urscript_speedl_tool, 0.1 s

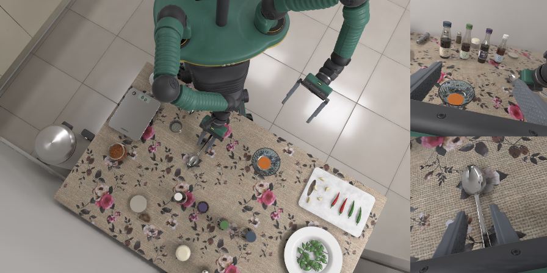R -6 1420 274, -36 78 -52, -82 0 57, 36. L 362 1204 372, -62 25 -74, -76 1 65, 110. Base. Camera 2224, 0 98 22, 100 0 0

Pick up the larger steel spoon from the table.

speedl(in_tool([-0.034, 0.002, 0.041, 0.00, 0.00, 0.00]), a=5) # right
rq_move(172) # right
speedl(in_tool([0.000, 0.000, 0.000, 0.00, 0.00, 0.00]), a=5) # left
rq_move(0) # left
set_base([0.000, 0.000, 0.00])
